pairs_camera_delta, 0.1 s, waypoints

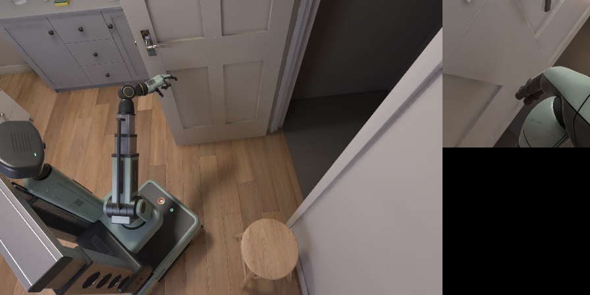R -286 -325 1289, 50 12 86, 64 -72 -27, 96, tips 16 -12 123, 24 105 124, 6 106 125, -10 40 67. Camera 1764, -4 -51 -86

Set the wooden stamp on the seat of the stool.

position x=+2 y=+16 z=+27 thumb thumb_x=+0 thumb_y=+0 thumb_z=+0 index index_x=+0 index_y=+0 index_z=+1 middle middle_x=+0 middle_y=+0 middle_z=+0 ring ring_x=+0 ring_y=+0 ring_z=+0
